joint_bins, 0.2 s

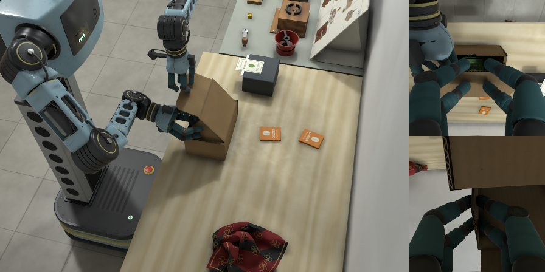R joints 52 28 -114 109 -33 -96 28, 457 -82 129, 97 -6 -22, 7 100 5, 0, tips 19 -8 130, 19 5 130, -19 6 130, -19 -6 130. L joints 69 21 -77 110 68 -101 -6, 389 10 217, 8 0 -100, 1 100 0, 18, tips 19 17 131, 19 -17 131, -19 -17 131, -19 17 131. Torso joints 771. Base. Camera 745 -933 1311, -18 57 -80, 97 26 -4

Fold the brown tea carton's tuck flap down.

128 128 128 128 128 128 128 0 128 128 128 128 128 128 128 128 128 128 128 128 128 129 128 128 128 129 127 41 128 128 128 128 128 128 128 128 128 128 128 128 128 128 128 128
